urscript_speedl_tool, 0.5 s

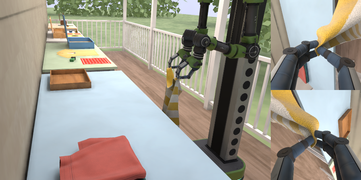R 255 379 1566, -71 71 1, -71 -71 0, 0, tips 0 -11 144, 12 3 146, -12 3 146. L 267 380 1325, -70 71 -3, 71 71 3, 0, tips 0 10 144, 12 -3 146, -12 -1 145. Base. Camera 598, 1 34 94, 100 -4 0

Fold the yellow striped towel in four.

speedl(in_tool([-0.006, 0.009, 0.002, -0.01, 0.01, -0.01]), a=5) # right
rq_move(255) # right
set_thumb([0.000, 0.000, 0.000]) # right
set_index([0.000, 0.000, 0.000]) # right
set_middle([0.000, 0.000, 0.000]) # right
speedl(in_tool([0.003, -0.006, -0.001, 0.01, -0.01, -0.01]), a=5) # left
rq_move(255) # left
set_thumb([0.000, 0.000, 0.000]) # left
set_index([0.000, 0.000, 0.000]) # left
set_middle([0.000, 0.000, 0.000]) # left
set_base([0.000, 0.000, 0.000])
